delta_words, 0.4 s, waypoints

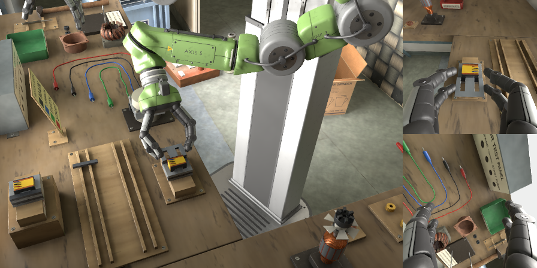R -417 521 1051, -20 98 -7, -98 -20 2, 126, tips 18 -74 147, 18 74 147, -18 74 147, -18 -74 147. L -62 624 626, 26 67 -69, -94 0 -35, 49, tips 18 32 147, 18 -32 147, -18 -34 147, -18 34 147. Base. Camera 695, 0 68 73, 100 0 0

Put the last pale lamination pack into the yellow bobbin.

R right 0 L down 2 near 2 tipaway 0 open 1t500500500i500500500m500512498r500488498
